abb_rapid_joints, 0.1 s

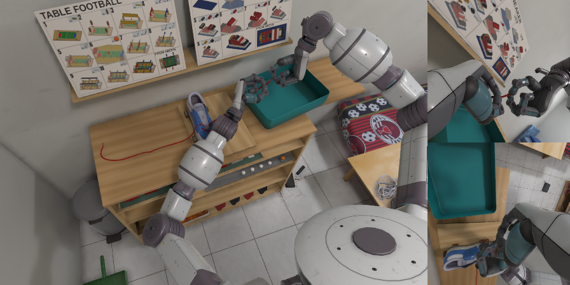R joints 129 49 -76 82 113 -98 160, 821 -232 1074, 27 79 -55, -48 -39 -79, 0, tips 23 49 133, 30 63 134, 9 55 81. L joints 87 19 -54 95 44 -11 88, 826 -214 1046, -2 -100 2, -96 1 -27, 0, tips 24 -49 133, 28 -64 136, 9 -56 79. Torso joints 316. Base. Camera 176 271 1826, 51 -20 -84, -37 -93 0
T_ROB_R: MoveAbsJ [129.1,49.4,-75.8,82.3,112.6,-97.6,160.3], vmax, fine, tool0;
T_ROB_R: g_MoveTo 0.0;
T_ROB_R: Set_thumb [23.2,48.5,132.5];
T_ROB_R: Set_index [29.7,63.4,134.4];
T_ROB_R: Set_middle [9.0,54.9,81.2];
T_ROB_L: MoveAbsJ [86.7,19.5,-53.5,94.7,43.6,-10.6,87.7], vmax, fine, tool0;
T_ROB_L: g_MoveTo 0.0;
T_ROB_L: Set_thumb [24.4,-48.7,133.4];
T_ROB_L: Set_index [27.9,-64.2,135.7];
T_ROB_L: Set_middle [8.9,-55.9,78.5];
Set_torso [315.6];
Set_base [0.0,0.0,0.0];

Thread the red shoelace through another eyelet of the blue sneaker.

T_ROB_R: g_MoveTo 2.0;
T_ROB_R: Set_thumb [24.2,41.5,133.5];
T_ROB_R: Set_index [26.7,75.4,135.4];
T_ROB_R: Set_middle [8.9,53.9,93.2];
T_ROB_L: g_MoveTo 0.1;
T_ROB_L: Set_thumb [25.5,-58.6,128.4];
T_ROB_L: Set_index [29.8,-54.7,130.0];
T_ROB_L: Set_middle [8.9,-56.0,78.4];
Set_base [-0.1,0.0,0.0];
